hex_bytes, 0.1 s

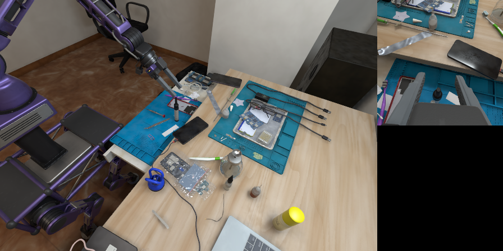R -40 479 594, 65 71 -26, -38 0 -93, 48. Camera 1343, 2 77 64, 100 -3 0

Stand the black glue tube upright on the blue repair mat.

83E7FF7C9800800800668
